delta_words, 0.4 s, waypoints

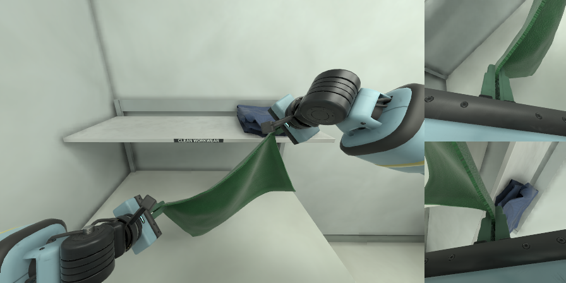R 191 150 445, -5 56 83, -57 -70 44, 3. L -153 356 343, 24 41 88, 57 68 -47, 3. Base. Head 0 23. Camera 1447, 0 39 92, 100 0 0

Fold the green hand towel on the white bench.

R right 13 down 40 near 14 tipnear 3 cw 5 tipleft 8 close 3 L left 22 up 13 away 4 tipnear 3 cw 4 tipleft 8 close 1
